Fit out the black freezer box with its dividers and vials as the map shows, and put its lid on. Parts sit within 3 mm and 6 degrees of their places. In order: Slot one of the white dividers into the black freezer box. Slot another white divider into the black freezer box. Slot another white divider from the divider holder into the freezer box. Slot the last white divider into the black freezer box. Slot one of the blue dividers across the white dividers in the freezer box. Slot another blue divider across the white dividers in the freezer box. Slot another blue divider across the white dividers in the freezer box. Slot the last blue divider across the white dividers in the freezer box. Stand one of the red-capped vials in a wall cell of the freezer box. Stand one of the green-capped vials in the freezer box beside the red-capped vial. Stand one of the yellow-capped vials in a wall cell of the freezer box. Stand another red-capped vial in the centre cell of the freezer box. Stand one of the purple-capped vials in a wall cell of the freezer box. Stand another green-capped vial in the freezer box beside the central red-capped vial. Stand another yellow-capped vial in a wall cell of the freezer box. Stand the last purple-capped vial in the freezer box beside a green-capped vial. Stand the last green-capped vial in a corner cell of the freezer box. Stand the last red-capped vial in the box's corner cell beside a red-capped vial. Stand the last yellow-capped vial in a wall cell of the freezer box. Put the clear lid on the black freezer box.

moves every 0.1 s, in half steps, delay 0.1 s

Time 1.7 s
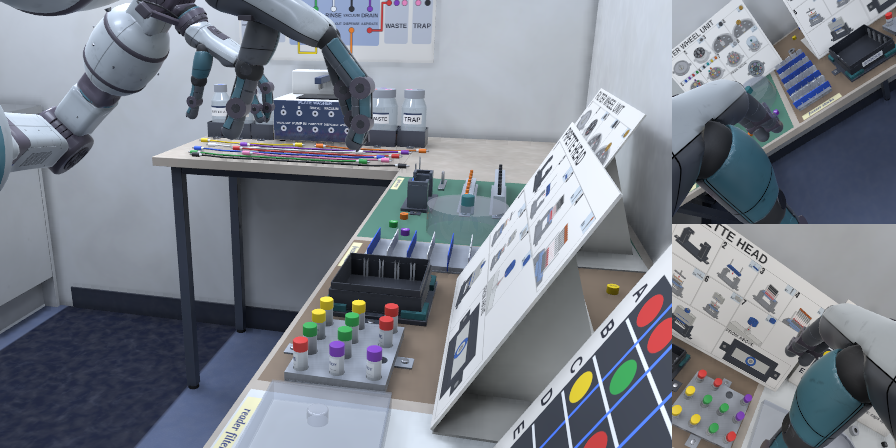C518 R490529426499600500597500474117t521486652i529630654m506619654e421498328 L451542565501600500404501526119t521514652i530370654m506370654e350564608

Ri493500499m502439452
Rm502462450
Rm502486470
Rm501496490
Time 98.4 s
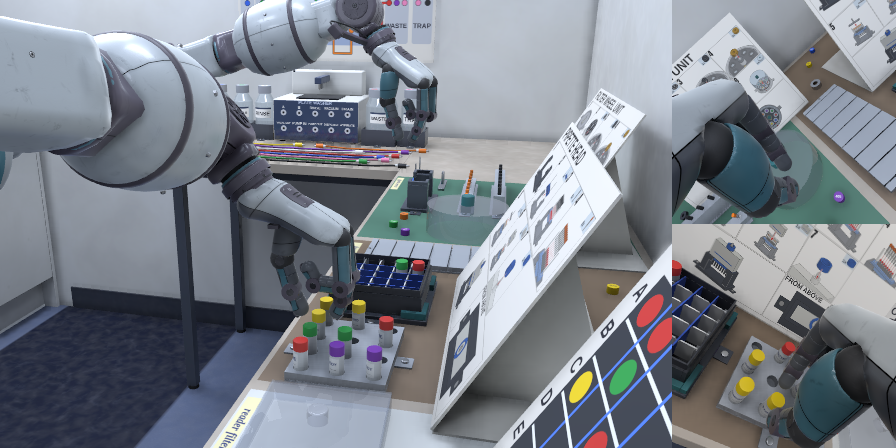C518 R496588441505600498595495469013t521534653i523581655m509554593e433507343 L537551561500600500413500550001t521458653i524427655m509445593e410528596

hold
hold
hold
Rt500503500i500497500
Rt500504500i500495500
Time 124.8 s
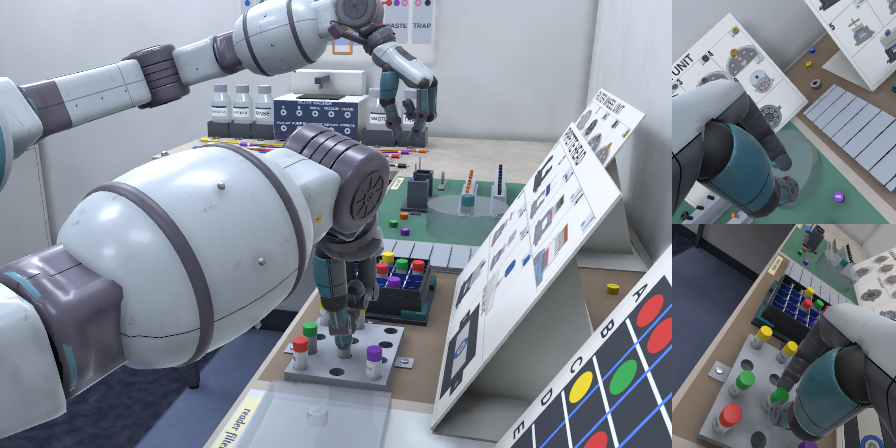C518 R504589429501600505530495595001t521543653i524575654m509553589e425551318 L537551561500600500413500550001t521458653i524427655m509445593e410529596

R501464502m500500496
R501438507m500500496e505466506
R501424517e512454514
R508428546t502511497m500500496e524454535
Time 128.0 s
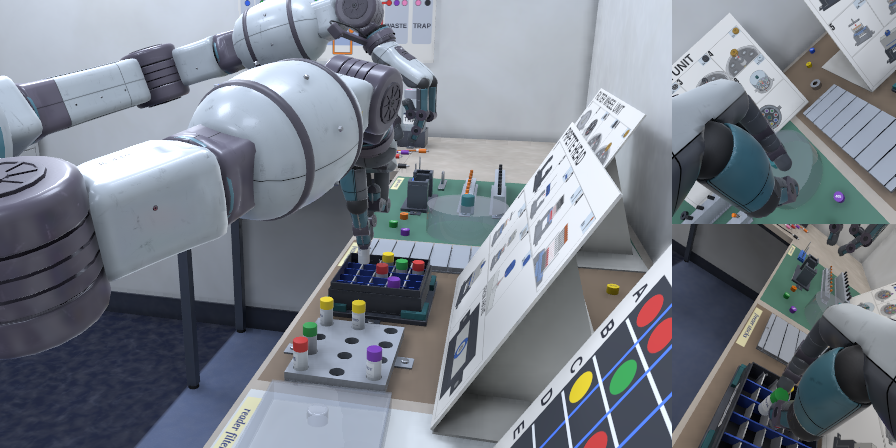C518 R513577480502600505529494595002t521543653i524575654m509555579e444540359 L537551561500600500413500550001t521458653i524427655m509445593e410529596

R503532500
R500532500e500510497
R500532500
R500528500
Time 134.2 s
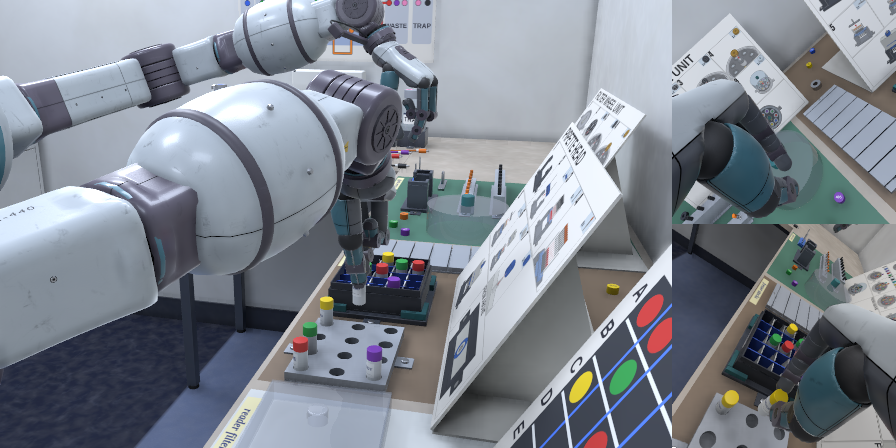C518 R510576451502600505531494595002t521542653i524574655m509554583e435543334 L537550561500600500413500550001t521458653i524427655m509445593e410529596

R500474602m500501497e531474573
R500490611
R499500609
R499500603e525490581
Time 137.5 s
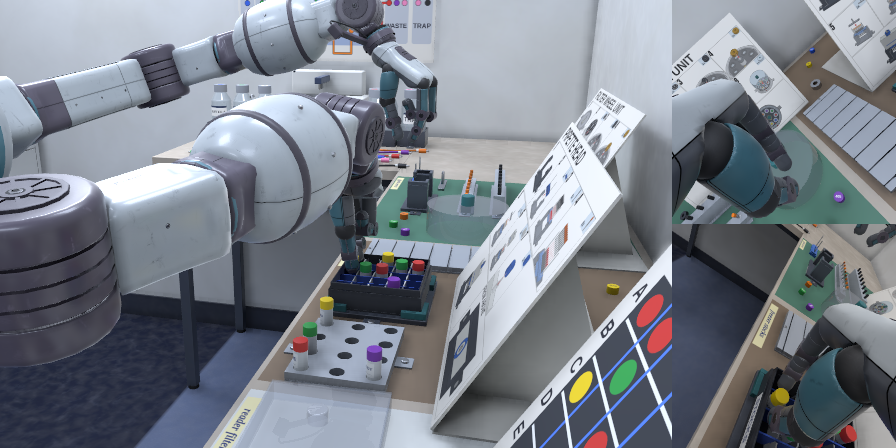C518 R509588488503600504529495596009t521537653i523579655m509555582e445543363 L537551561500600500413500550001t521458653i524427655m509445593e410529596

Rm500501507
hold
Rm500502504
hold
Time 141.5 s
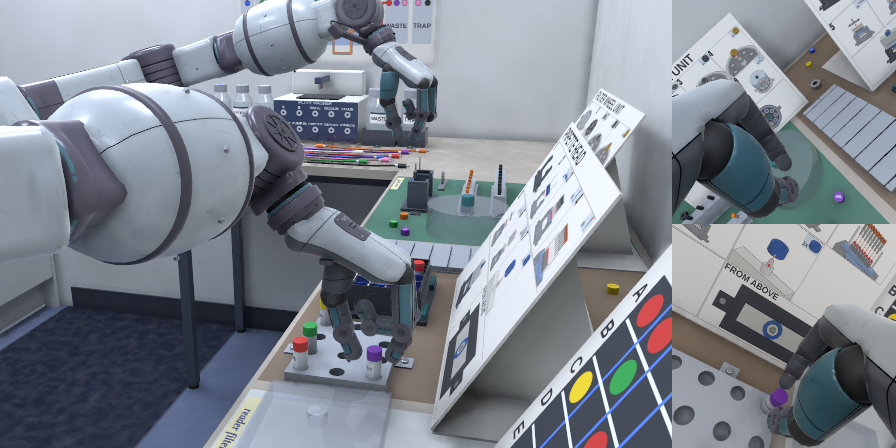C518 R511589417505600498595494469012t521535654i523581655m509554593e427524324 L537551561500600500413500550001t521458653i524427655m509445593e410529596

Rt500505500i500496500
Rt501507500i501495500
Ri501495500
Rt500506500i501495500
Rt500501500i500499500
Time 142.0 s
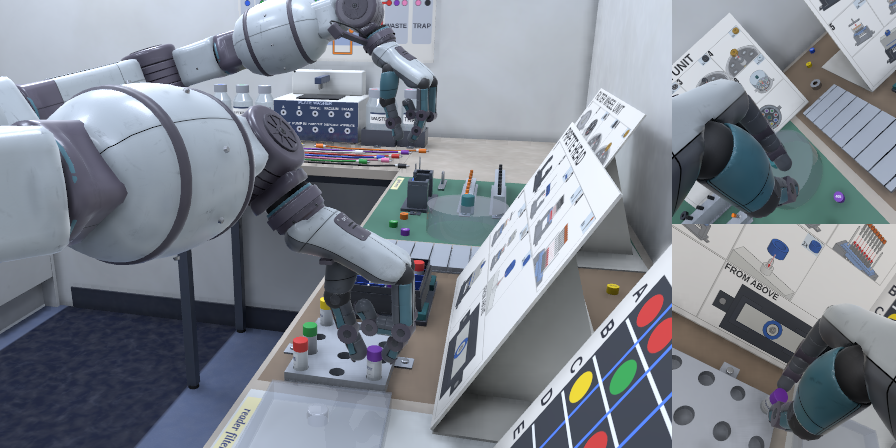C518 R511589417505600498595494469004t522541654i524577655m509554593e427524324 L537551561500600500413500550001t521458653i524427655m509445593e410529596

Rt500505498i500495498m500500499
Rt501510497i501491497m500499496
Rt501513496i502488496
R500492500m500500496
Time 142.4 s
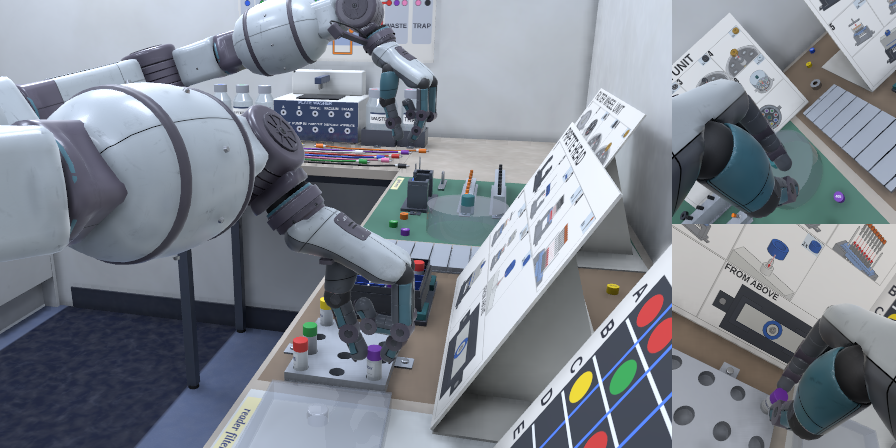C518 R511589417505600498595494469001t521543653i524575655m509554591e427524324 L537551561500600500413500550001t521458653i524427655m509445593e410529596

R500478500t501513496i502487496m500500496e498480504
R501456502m500500496
R500434506m500500496
R500430524t502513496m500500496
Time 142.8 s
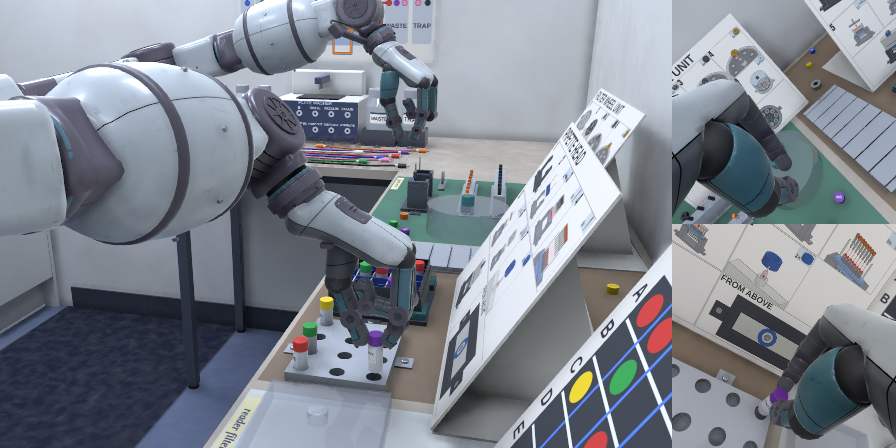C518 R511581417505600498595494469001t521543653i524575654m509554585e427519325 L537551561500600500413500550001t521458653i524427655m509445593e410528596

R501434554i502487496m500500496e516460544
R502456582m500500496e529466565
R499480601e538478581
R502492607m500501498
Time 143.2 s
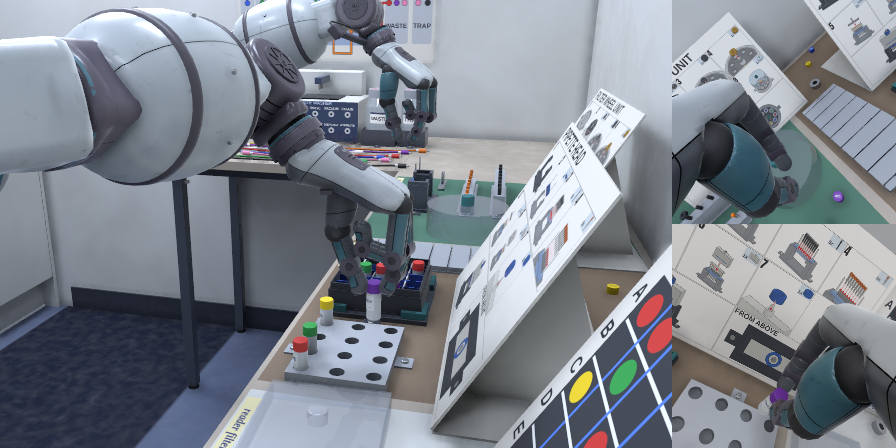C518 R512572428505600498595494469001t521543653i524575654m509554581e430514332 L537551561500600500413500550001t521458653i524427655m509445593e410529596

R500502608
R502500607m500502499e534498589
R502502607e532498596
R500500605e525496591
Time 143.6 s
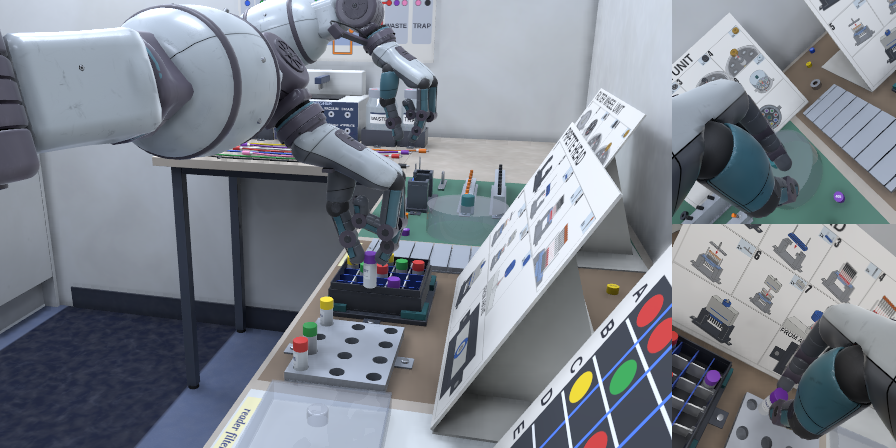C518 R512571453505600498595495469002t521543653i524575654m509556579e439513355 L537551561500600500413500550001t521458653i524427655m509445593e410529596

R499500603e521498590
R500502589e516498581
R500510568
R501514541
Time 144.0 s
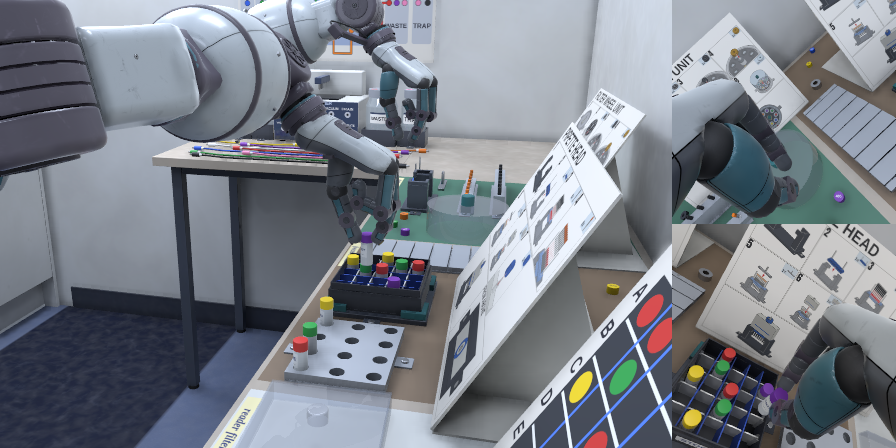C518 R512572470505600498595495469002t521543653i524575654m509556579e442513368 L537551561500600500413500550001t521458653i524427655m509445593e410529596

R500516518
R501510504
R500506500502498499500
hold
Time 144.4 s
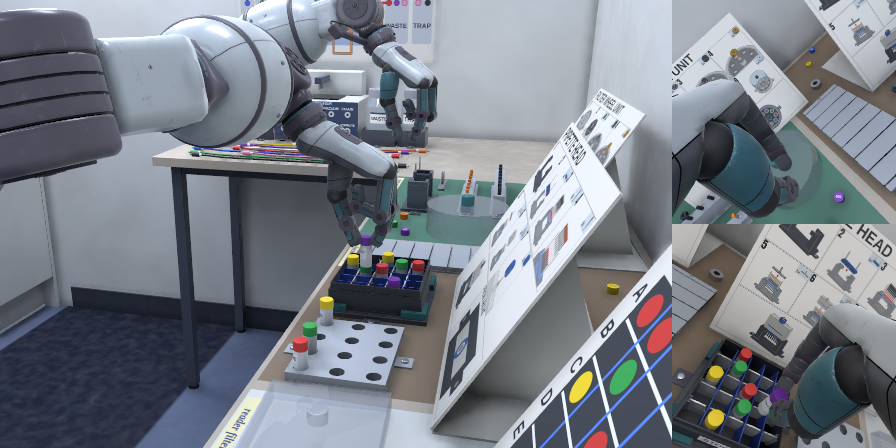C518 R512575473505600498595494469002t521543653i524575654m509556579e444515374 L537551561500600500413500550001t521458653i524427655m509445593e410529596

hold
R497510500
R494520500498500501500e506526498
R493528498e507538496
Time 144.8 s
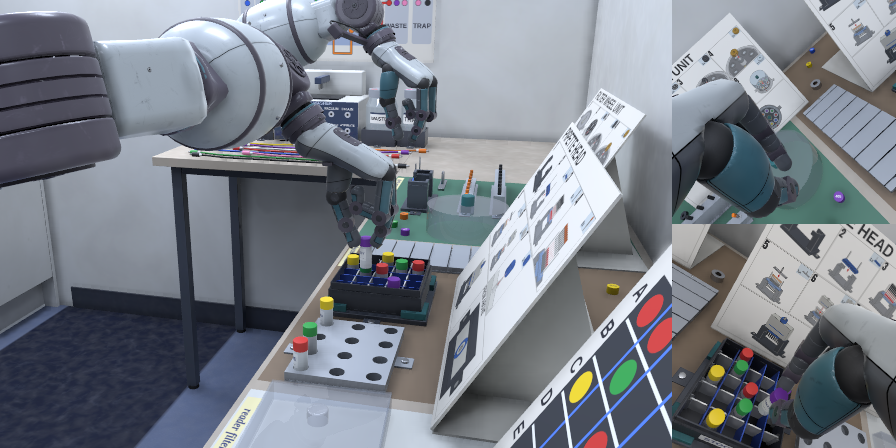C518 R511576473505600498595494470002t521543653i524575654m509556579e444517373 L536551561500600500413500550001t521458653i524427655m509445593e410529596

R496530498e509544498
R499530498
R499532498
R500530500
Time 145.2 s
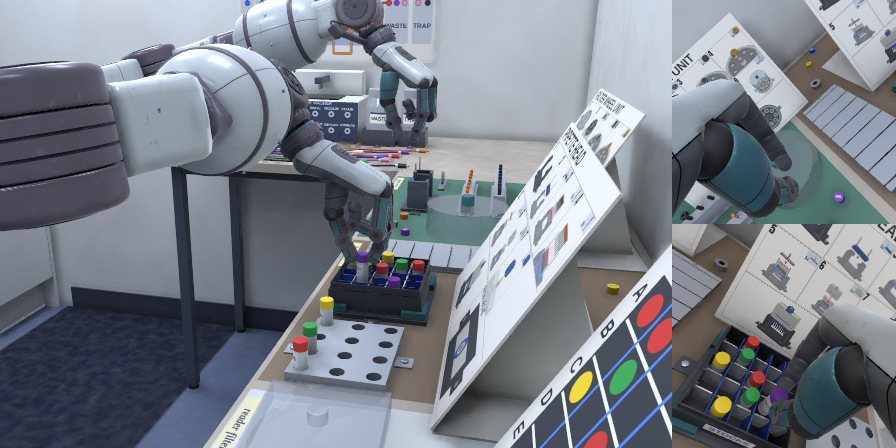C518 R511582473505600498595494470002t521543653i524575654m509556579e445524372 L537551561500600500413500550001t521458653i524427655m509445593e410529596

R500530500
R500524500
R500516500t502510497i502490497
Rt501503499i501497499
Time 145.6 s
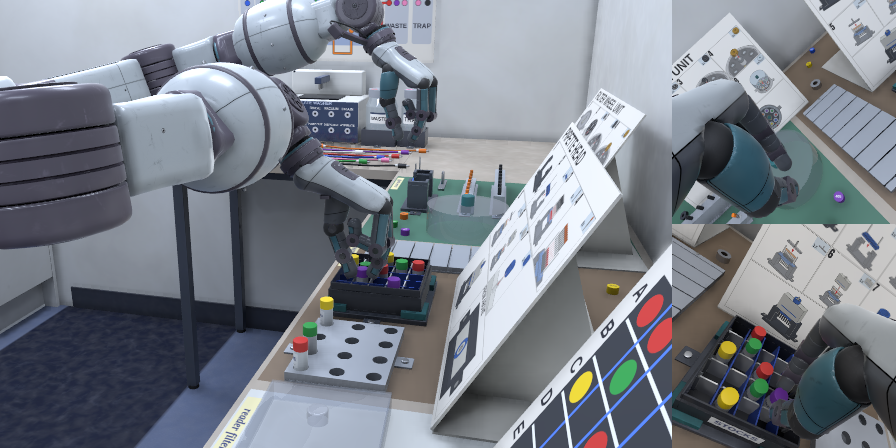C518 R511587473505600498595494470002t521543653i524575654m509556579e446527372 L537551561500600500413500550001t521458653i524427655m509445593e410529596

Rt500499500i500501500
hold
Rt500499500
Rt500499500i500501500
R500502500t500497500i499503500
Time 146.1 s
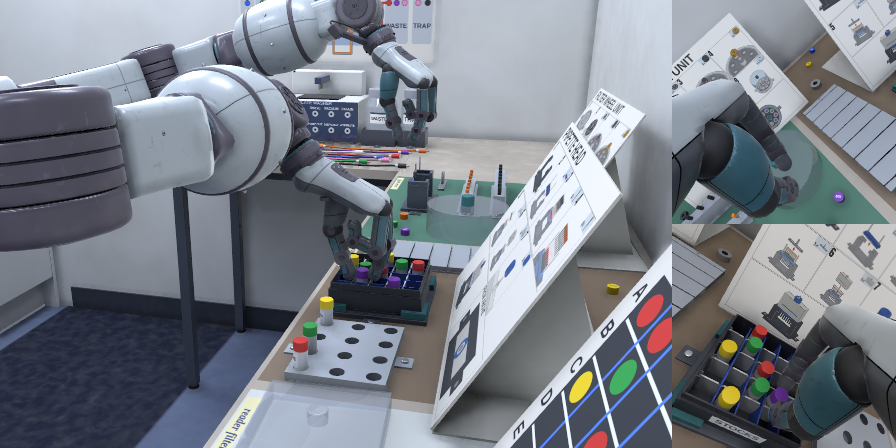C518 R511587473505600498595494470005t521541653i524577655m509556579e446527372 L537551561500600500413500550001t521458653i524427655m509445593e410529596

Rt500497500
Rt500497500m500500501
Rt500497500m500498505
Rm500496507
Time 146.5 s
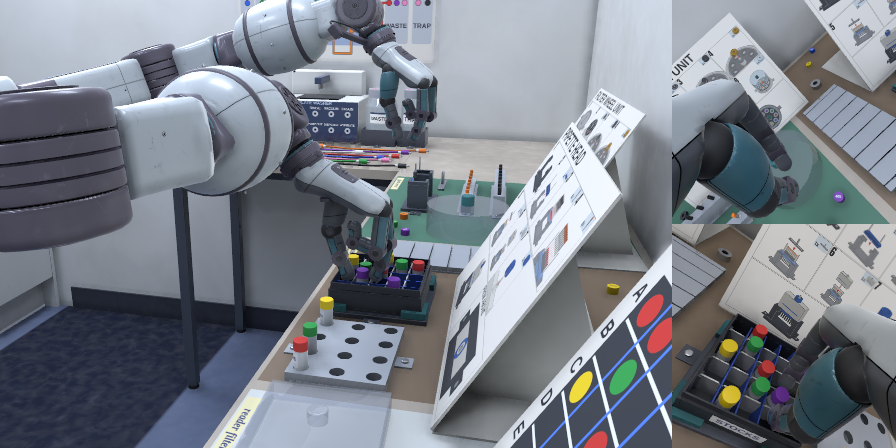C518 R511588473505600498595494470010t521538653i523580655m509556579e446527372 L537551561500600500413500550001t521458653i524427655m509445593e410529596

Rm500500506
Rm500500504
Rm500500503
Rm500500503
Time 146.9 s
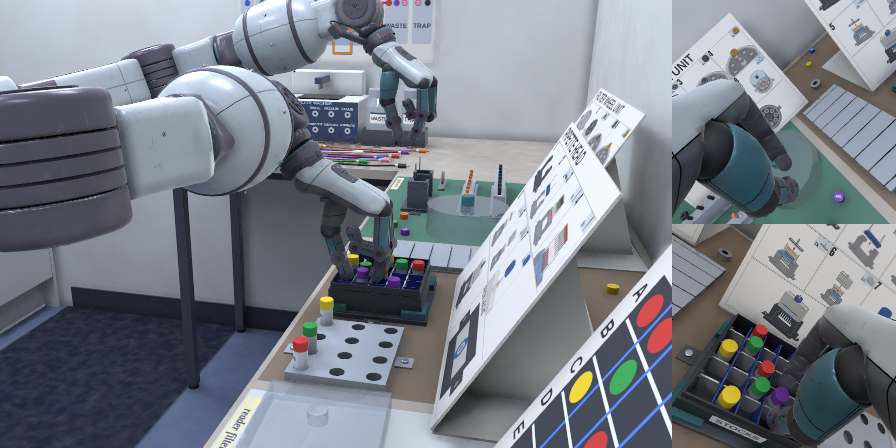C518 R511588473505600498595494470010t521536653i523580655m509553588e446527372 L537551561500600500413500550001t521458653i524427655m509445593e410529596

Rm500500503
R500490500m500500503
R500474500m499500503e497480500
R497456487
R486446465m500501502
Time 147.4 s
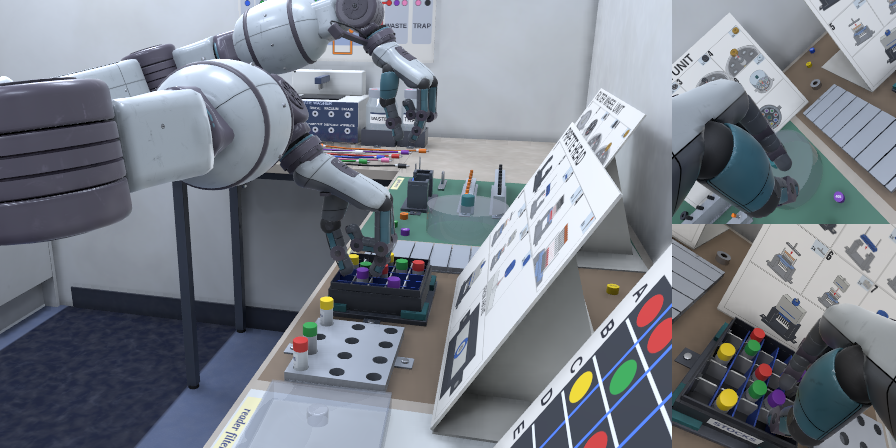C518 R511585473505600498595494470010t521536653i523580655m508553592e445525372 L537551561500600500413500550001t521458653i524427655m509445593e410529596

R474456438t500498500i500501500
R463478413501500502500e477484409
R457498397e471490396
R454504394e466496392
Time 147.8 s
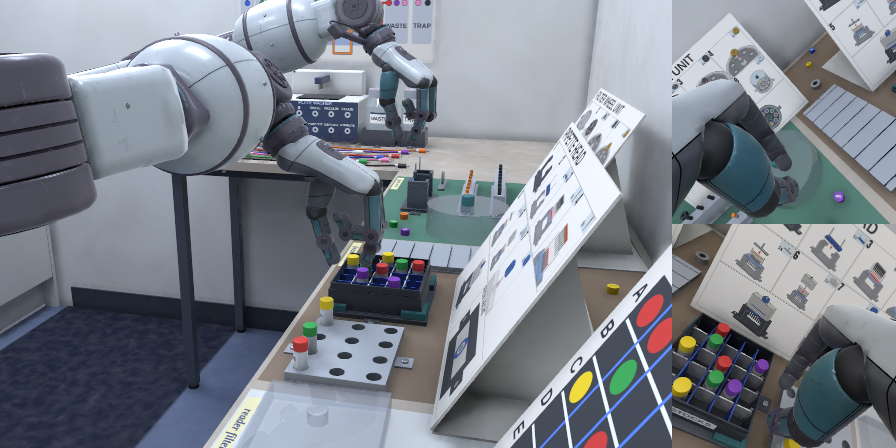C518 R505577460505600498595494470012t521535653i523581655m509554593e443521361 L537551561500600499413500550001t521458653i524427655m509445593e410529596

R453508396e463504395
R455504399e458504399
R460516410e462512412
R473520434500502500500e470508437
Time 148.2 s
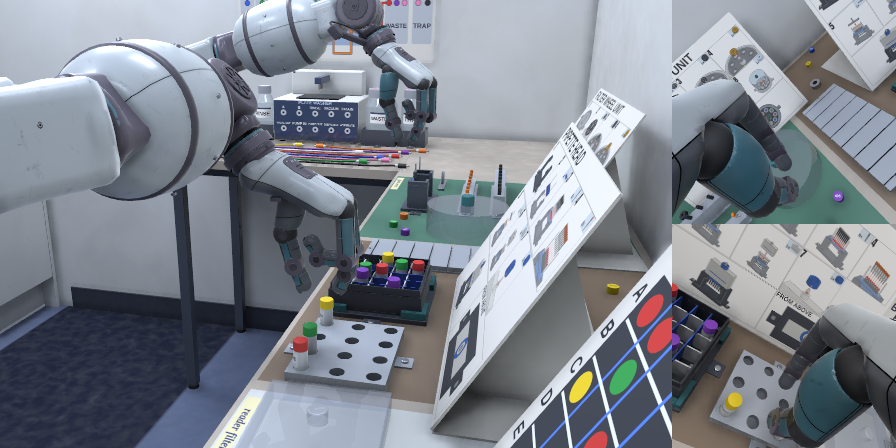C518 R496579439505600498595494470013t521535653i523581655m509554593e435521339 L536551561500600500413500550001t521458653i524427655m509445593e410529596

R482532460
R493526482
R500514497
hold
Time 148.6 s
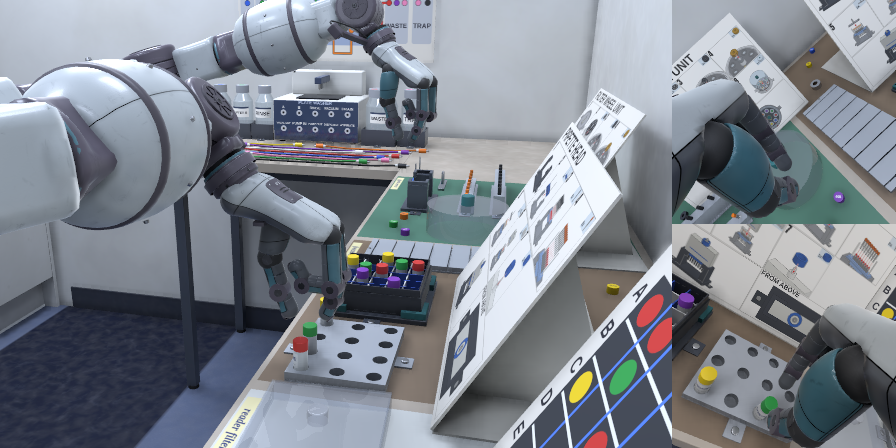C518 R493583432505600499595494470013t521535653i523581655m509554593e431523329 L537551561500600500413500550001t521458653i524427655m509445593e410529596

hold
hold
R502508499
R502518499
R500524500
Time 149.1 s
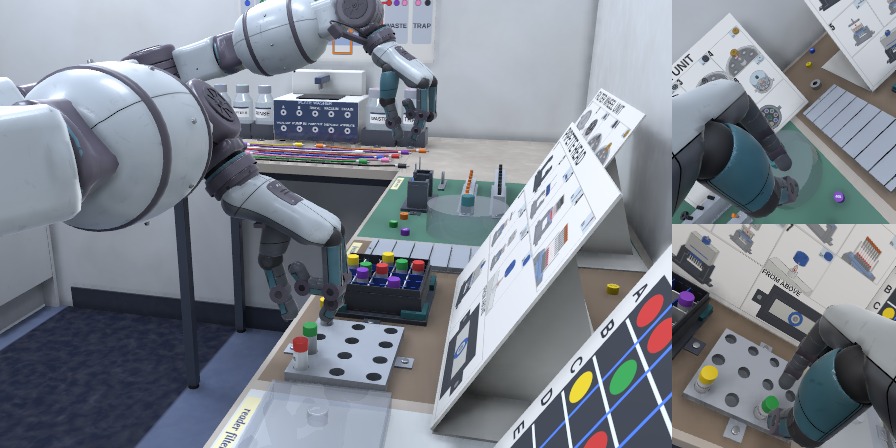C518 R493584432505600498595494470013t521535653i523581655m509554593e431524330 L537550561500600500413500550001t521458653i524427655m509445593e410529596

R500524500
R500518500
R500512500
hold
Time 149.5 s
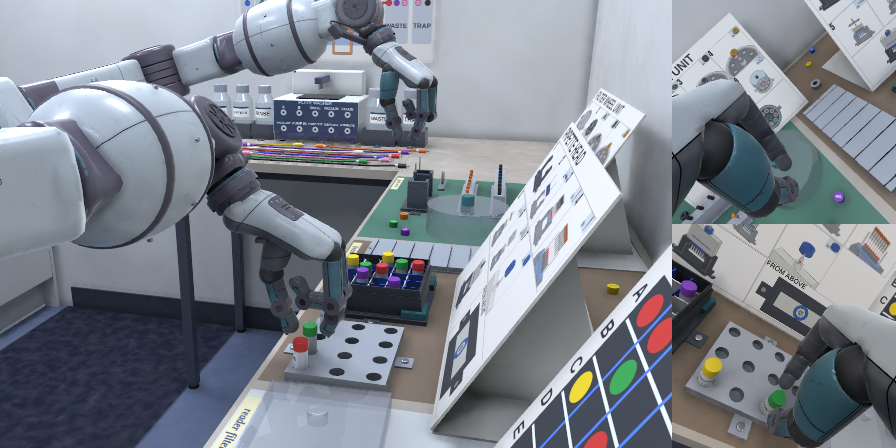C518 R493589432505600498595495470013t521535653i523581655m509554593e431527330 L537551561500600500413500550001t521458653i524427655m509445593e410529596

R500502500
Rt500502500i500499500
Rt500505500i500495500
hold
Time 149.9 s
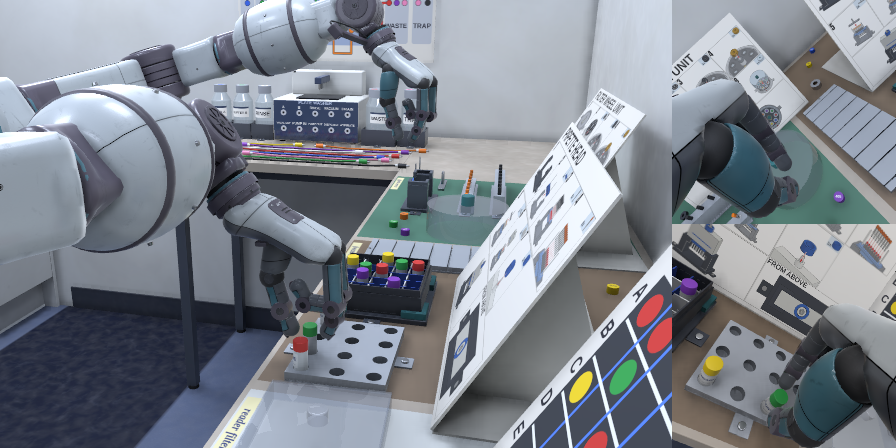C518 R493589432505600498595494470011t521536653i523581655m509554593e431527330 L537551561500600500413500550001t521458653i524427655m509445593e410529596

Rt500505500i500495500
Rt500504500i500495500
Rt500504500i500495500
Rt501502499i501497499
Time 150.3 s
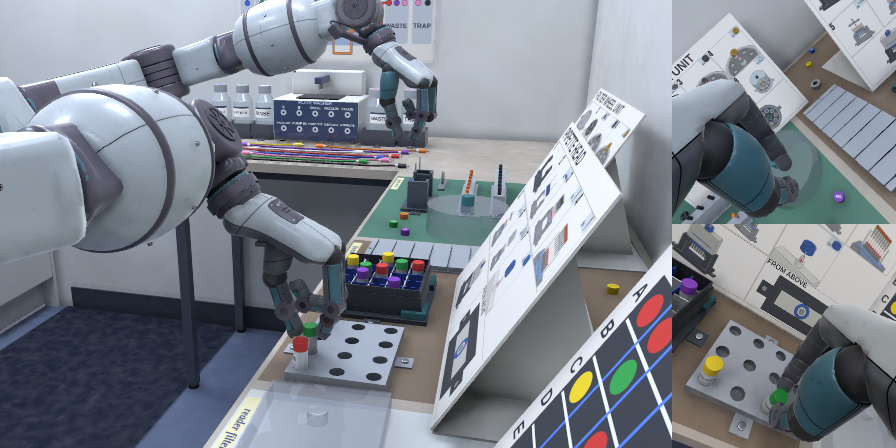C518 R493589432505600498595494469004t521541654i524575656m509554593e431527330 L537551561500600500413500550001t521458653i524427655m509445593e410529596

Rt501507497i501492497m500500497
Rt501513496i502488496m500499496
Rt501514496i502488496m500499496
R500498500i502487496m500500496
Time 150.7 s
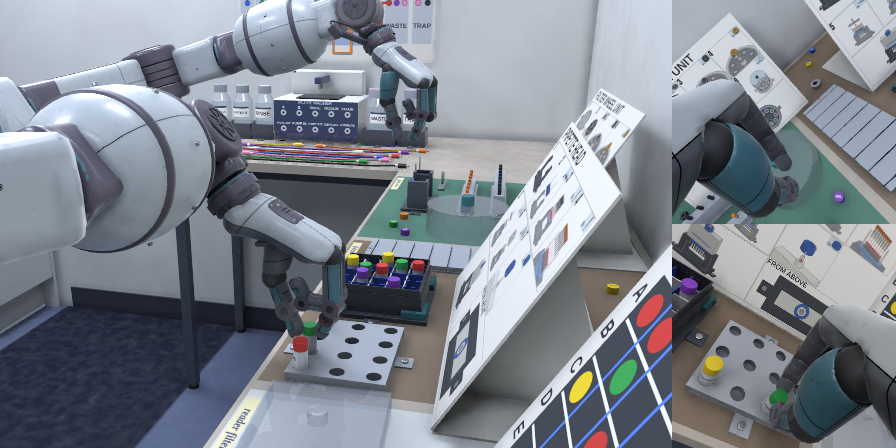C518 R493589432505600498595495469001t521542653i524574655m509554589e431527330 L537551561500600500413500550001t521458653i524427655m509445593e410529596

R500484500m500500496
R500464500m500500496e497476503
R501440504m500500496e495460504
R502424514e499454514
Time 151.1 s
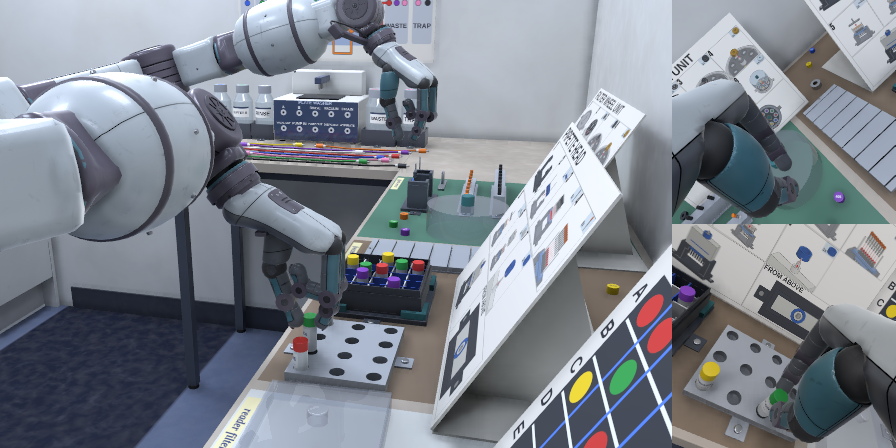C518 R493585432505600498595494469002t521542653i524573655m509554585e431526330 L537551561500600500413500550001t521458653i524427655m509445593e410529596

R511430543t502513496m500500496e515462540
R521446574e529468570
R528476597498498501500e541486594
R530490606m500501498e539492598
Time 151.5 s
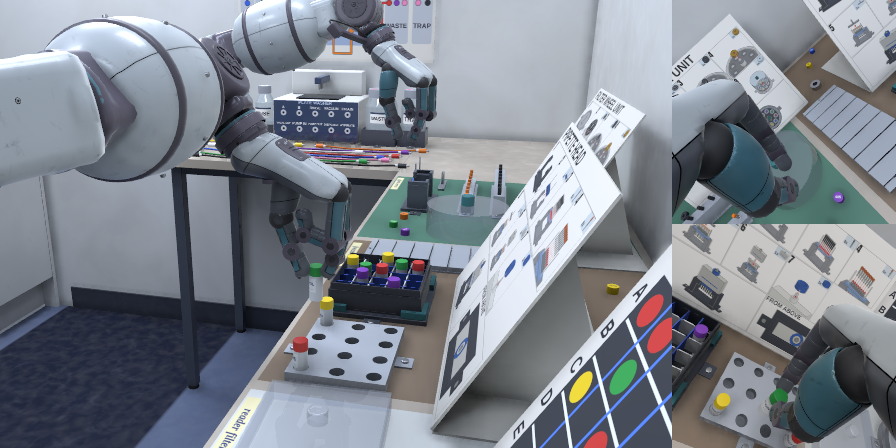C518 R496572444505600498595495470001t521542653i524573655m509554580e435517342 L536551561500600500413500550001t521458653i524427655m509445593e410529596

R531500607e536496601
R528502600e531500597
R523504583502500499500e524506580
R515514561e516512555
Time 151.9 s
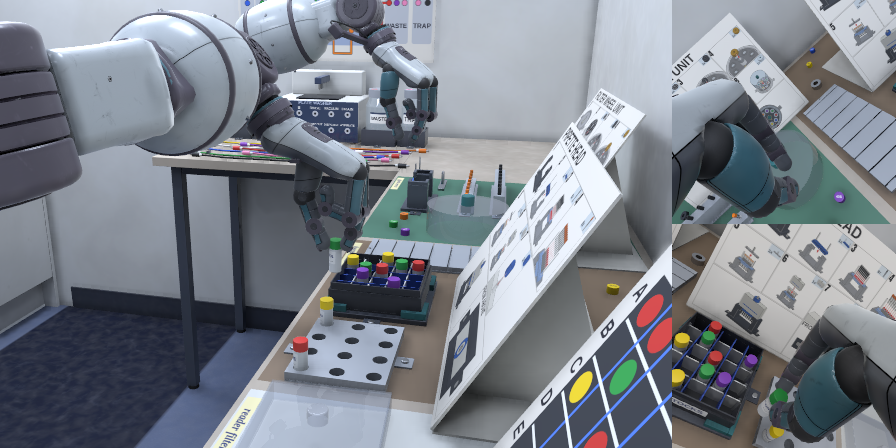C518 R502572464504600498595495470002t521542653i524573655m509555579e442517362 L537551561500600500413500550001t521458653i524427655m509445593e410529596

R509516532e508508528
R505516512
hold
hold
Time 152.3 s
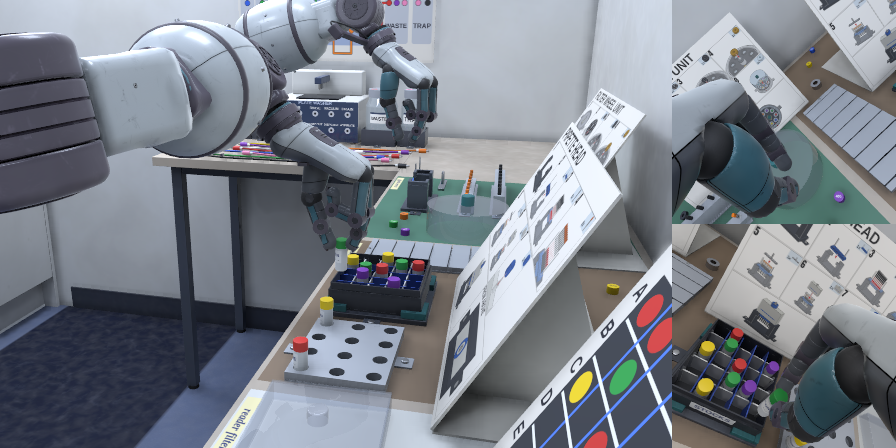C518 R503575469505600498595495470002t521542653i524573655m509555579e443518366 L537551561500600500413500550001t521458653i524427655m509445593e410529596

hold
hold
hold
R500512500499500498500
R498522501
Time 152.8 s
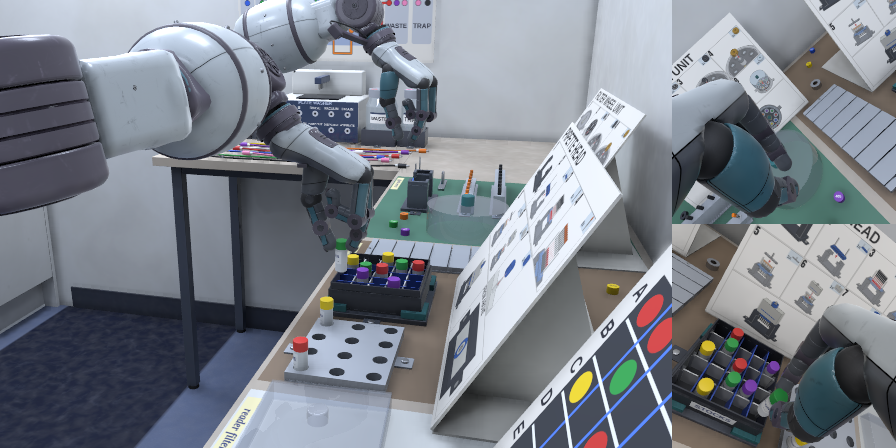C518 R503575469505600498595495470002t521542653i524573655m509555579e443519366 L537551561500600500413500550001t521458653i524427655m509445593e410529596

R500532503497498497500
R500532503
R501536502
R500534500e503516500
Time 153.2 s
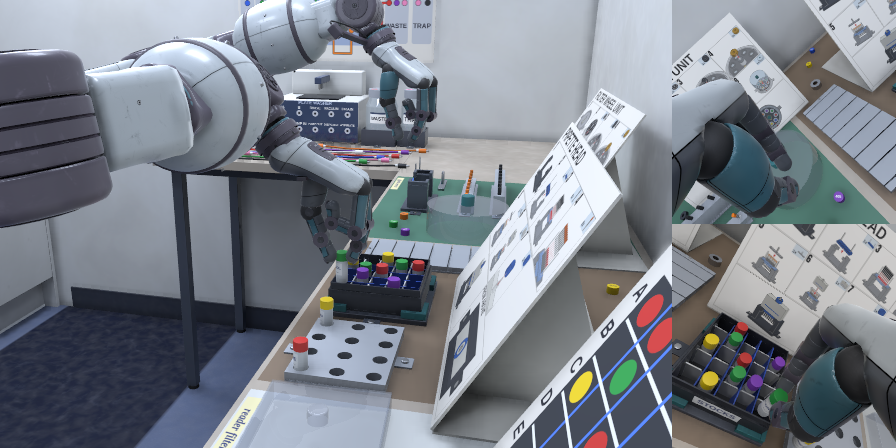C518 R503580469507600497595493471002t521542653i524573655m509555579e444521366 L537551561500600500413500550001t521458653i524427655m509445593e410529596

R500526500e502510499
R498516501t502510498i501490497m500501500e501506502
R500510500t501503499i501497499m500501500e501506502
Rt500499500i500501500m500499500
